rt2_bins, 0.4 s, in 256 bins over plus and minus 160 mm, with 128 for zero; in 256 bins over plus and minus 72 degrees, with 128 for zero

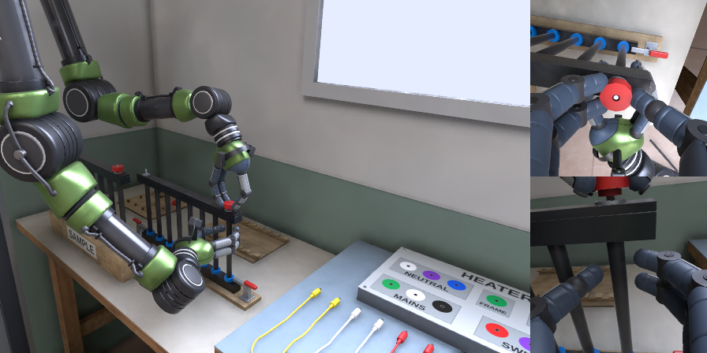R 448 -125 176, 82 57 0, 57 -82 0, 26, tips 0 -22 145, 12 21 146, -12 21 146. L 455 -122 252, -3 5 -100, 53 -85 -6, 17, tips 0 17 144, 12 -17 146, -12 -16 146. Base. Camera 233 -933 619, 34 88 -34, 94 -34 3

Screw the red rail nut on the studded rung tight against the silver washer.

0 128 128 128 128 128 128 220 128 132 129 128 125 128 128 125 128 128 128 128 128 128 128 251 128 128 128 128 129 128 128 129 128 128 128 128
